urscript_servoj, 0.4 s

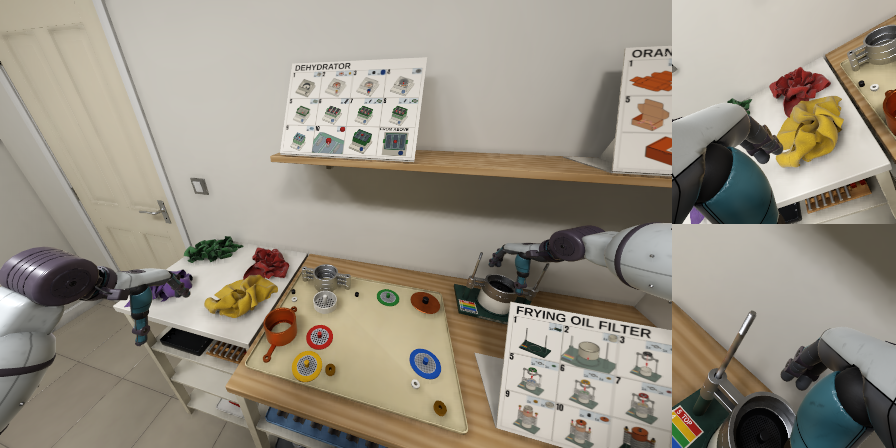R joints 109 50 -120 74 94 -30 12, 869 -405 161, 5 2 -100, 97 22 6, 110, tips 21 -7 153, 34 123 155, 9 123 154. L joints -9 46 43 131 53 -91 15, 419 551 212, 0 0 -100, -98 -18 0, 119, tips 21 14 152, 30 -130 154, 6 -130 154. Torso joints 555. Base. Camera 136 22 683, 86 22 -47, 25 -97 0
servoj([1.9010, 0.8798, -2.0895, 1.2840, 1.6437, -0.5263, 0.2169]) # right
rq_move(19) # right
set_thumb([0.021, -0.007, 0.153]) # right
set_index([0.034, 0.123, 0.155]) # right
set_middle([0.009, 0.123, 0.154]) # right
servoj([-0.1613, 0.8020, 0.7502, 2.2915, 0.9251, -1.5913, 0.2565]) # left
rq_move(0) # left
set_thumb([0.021, 0.014, 0.152]) # left
set_index([0.030, -0.130, 0.154]) # left
set_middle([0.006, -0.130, 0.154]) # left
set_torso([0.555])
set_base([0.000, 0.000, 0.0000])

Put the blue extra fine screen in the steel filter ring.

servoj([2.0742, 0.9305, -2.1110, 1.4347, 1.5988, -0.6521, 0.3210]) # right
rq_move(85) # right
set_thumb([0.021, 0.009, 0.153]) # right
set_index([0.034, 0.107, 0.155]) # right
set_middle([0.009, 0.106, 0.154]) # right
servoj([-0.1622, 0.8014, 0.7505, 2.2923, 0.9246, -1.5916, 0.2564]) # left
set_base([0.000, 0.000, 0.0001])
